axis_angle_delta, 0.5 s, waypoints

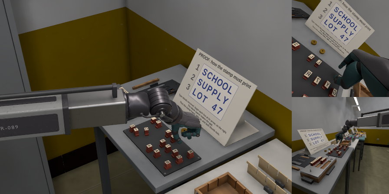R 761 -98 72, 0 1 -100, 99 14 0, 9, tips 15 28 122, 15 68 123, 6 36 86, -8 31 78, -18 32 70. Base. Camera 237 -1026 963, 32 76 -56, 91 -41 -4

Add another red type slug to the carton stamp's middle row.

position: 0.7 -2.6 -1.8; rotation: -0.73 -0.44 -0.52 0.6; thumb: 0.0 0.0 0.0; index: 0.0 0.0 0.0; middle: 0.0 0.0 -0.1; ring: 0.0 0.0 -0.1; little: 0.1 0.0 0.0
